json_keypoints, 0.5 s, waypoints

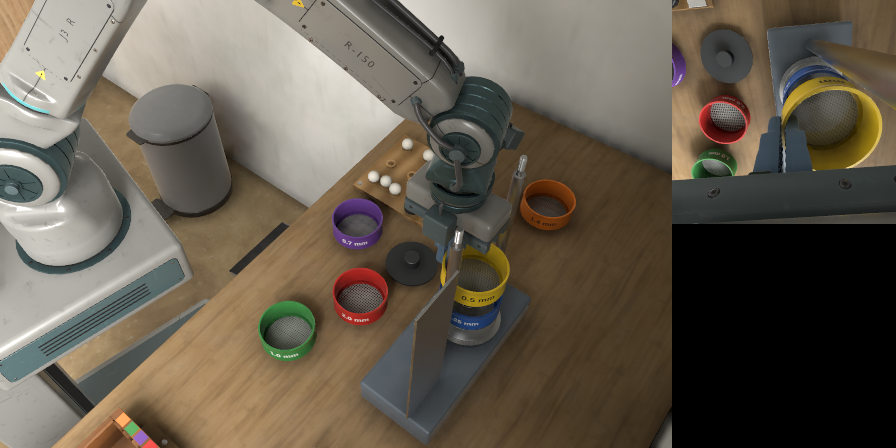R 415 -402 164, -1 0 -100, 22 -98 0, 3. Base. Camera 58 -698 822, 33 51 -79, 80 -60 -5
{"arm": {"points": [416.1, -401.7, 284.4, 412.9, -390.7, 164.4, 417.9, -413.0, 164.4]}, "base": [0.0, 0.0, 0.000]}

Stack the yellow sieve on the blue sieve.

{"arm": {"points": [415.4, -402.1, 260.4, 413.1, -392.0, 140.4, 417.6, -411.8, 140.4]}, "base": [-0.2, 0.0, 0.000]}
